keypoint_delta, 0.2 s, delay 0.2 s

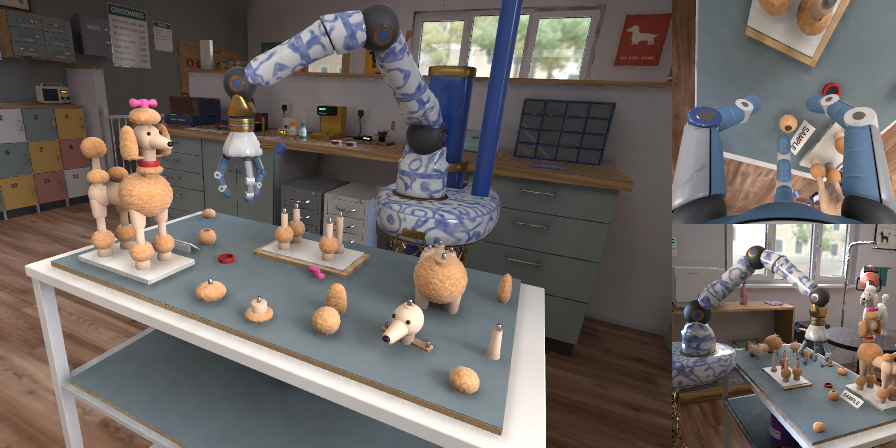R -211 239 938, 1 100 0, -55 1 -84, 58, tips 0 -37 147, 32 19 146, -32 19 146. Base. Camera 385, 2 31 95, 100 -5 0

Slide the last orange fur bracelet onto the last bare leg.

R416543496505501498487499500t500500500i500500500m500500500 B500500500
